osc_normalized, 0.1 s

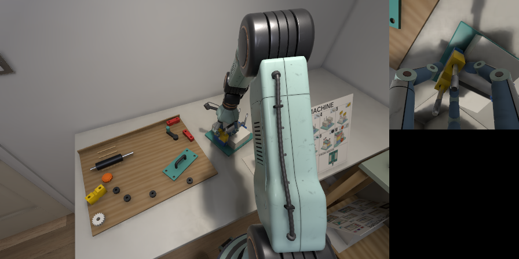R 394 -294 79, 2 7 -100, 0 -100 -7, 41, tips 0 -29 147, 24 14 146, -25 15 146. Base. Head -39 48. Camera 34 160 721, 52 -42 -74, -63 -78 0

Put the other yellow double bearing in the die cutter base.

[0.000, 0.000, 0.025, 0.000, 0.000, 0.000, 0.41, 0.000, 0.000, 0.000, 0.000, 0.000, 0.000, 0.000, 0.000, 0.000, 0.000, 0.000, 0.000, 0.000, 0.000]
